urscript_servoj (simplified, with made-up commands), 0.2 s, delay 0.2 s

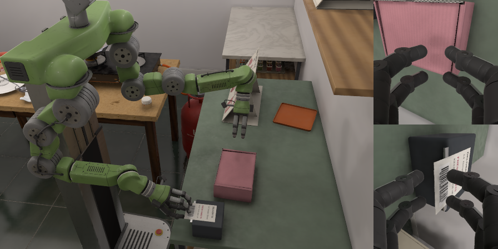R joints -6 -55 27 115 6 -37 13, 403 -172 78, 82 5 -57, 57 4 82, 26, tips 18 -21 147, 18 21 147, -18 21 147, -18 -21 147. L joints 14 5 78 15 76 -131 -51, 559 202 171, 0 -47 -88, 0 88 -47, 20, tips 18 18 147, 18 -18 146, -18 -17 146, -18 18 146. Torso joints 771. Base. Camera 637 -948 1098, -21 77 -61, 97 23 -4
right: servoj([-0.1006, -0.9600, 0.4643, 2.0118, 0.1123, -0.6462, 0.2295])
right: rq_move(202)
right: set_thumb([0.018, -0.021, 0.147])
right: set_index([0.018, 0.021, 0.147])
right: set_middle([-0.018, 0.021, 0.147])
right: set_ring([-0.018, -0.021, 0.147])
left: servoj([0.2512, 0.0865, 1.3643, 0.2655, 1.3241, -2.2871, -0.8887])
left: rq_move(215)
left: set_thumb([0.018, 0.018, 0.147])
left: set_index([0.018, -0.018, 0.146])
left: set_middle([-0.018, -0.017, 0.146])
left: set_ring([-0.018, 0.018, 0.146])
set_torso([0.771])
set_base([0.000, 0.000, 0.0000])

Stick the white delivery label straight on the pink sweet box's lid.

right: servoj([-0.0976, -0.9419, 0.4704, 1.9977, 0.1213, -0.6603, 0.2265])
right: rq_move(204)
right: set_index([0.018, 0.020, 0.147])
right: set_middle([-0.018, 0.019, 0.147])
right: set_ring([-0.018, -0.020, 0.147])
left: servoj([0.2514, 0.0860, 1.3651, 0.2653, 1.3247, -2.2877, -0.8885])
left: rq_move(214)
left: set_index([0.018, -0.018, 0.147])
left: set_middle([-0.018, -0.018, 0.147])
set_base([0.000, 0.000, -0.0003])
